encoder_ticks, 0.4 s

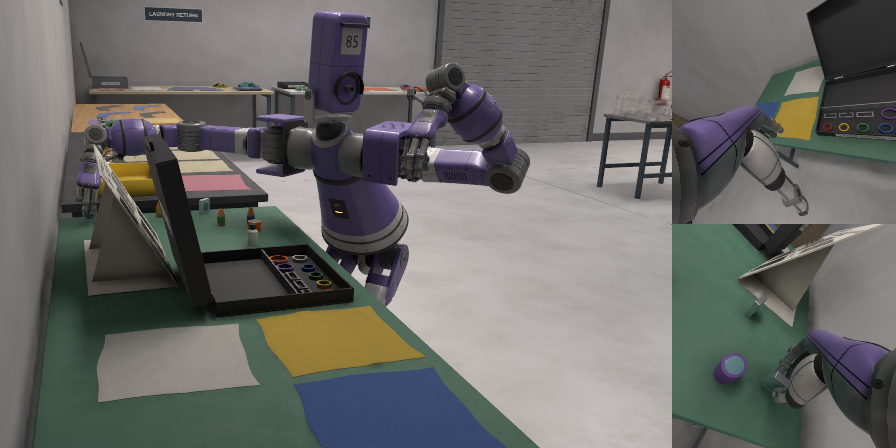R joints 124 92 -93 55 127 -75 -88, 406 -645 40, 12 -13 -98, 74 68 0, 15, tips 15 30 124, 24 62 125, 6 58 126, -10 40 66. L joints 28 88 60 123 99 -106 33, 351 364 274, 0 0 -100, -100 0 0, 96, tips 15 12 123, 21 -106 124, 4 -106 125, -13 -107 122. Torso joints 326. Base. Camera 1731 915 556, -85 -46 -27, -49 87 3
3462,3091,995,2669,3492,1197,1042,15,15,30,124,24,62,125,6,58,126,-10,40,66,2372,3049,2729,3452,3173,843,2423,96,15,12,123,21,-106,124,4,-106,125,-13,-107,122,326,0,0,2048

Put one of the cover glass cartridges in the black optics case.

3462,3090,995,2669,3492,1197,1041,10,15,30,124,24,54,125,6,57,125,-10,40,66,2372,3049,2729,3452,3173,843,2423,96,15,12,123,21,-106,124,4,-106,125,-13,-107,122,326,0,0,2048
